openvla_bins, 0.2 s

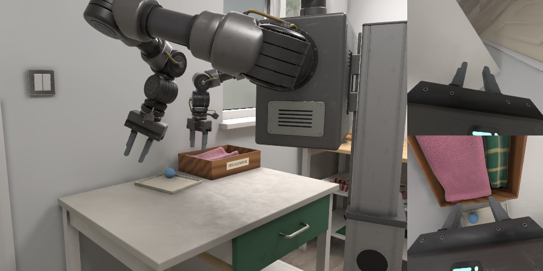R -25 47 1511, -5 98 20, 72 18 -67, 60. L -202 57 1002, -40 90 20, -91 -42 7, 36. Base. Camera 410, 0 -99 -15

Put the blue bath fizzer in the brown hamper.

103 132 113 133 122 131 140 128 128 128 128 128 128 83 128 128 128
